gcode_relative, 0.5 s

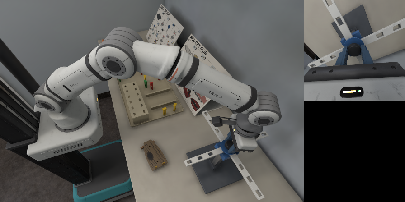R 628 -372 246, 0 1 -100, 36 93 0, 33. Base. Camera 305 -519 811, 16 60 -78, 95 -31 -4

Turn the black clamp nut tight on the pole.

G91 G1 X0.4 Y0.1 Z0.0 A0.0 B0.0 C0.3 S47.8
